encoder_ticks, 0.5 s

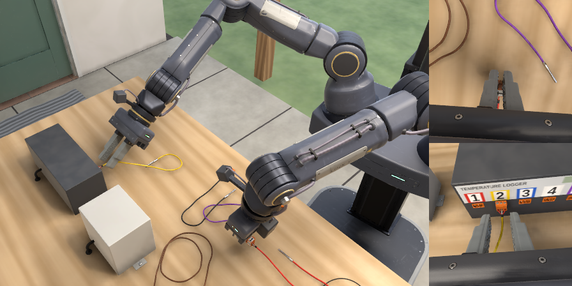R joints 62 52 53 80 83 -17 39, 662 -501 55, 81 -11 -57, -14 -99 -1, 25. L joints -34 77 -23 34 17 76 107, 609 -122 37, -3 -21 -98, -99 10 1, 6. Torso joints 477. Camera 1014 139 767, -55 -46 -69, -64 77 0
2748,2637,2655,2956,2993,1852,2496,25,1666,2922,1784,2434,2239,2914,3261,6,477

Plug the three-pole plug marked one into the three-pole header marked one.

2744,2518,2686,3071,2987,1797,2606,25,1779,2791,1826,2509,2310,2957,3242,0,477
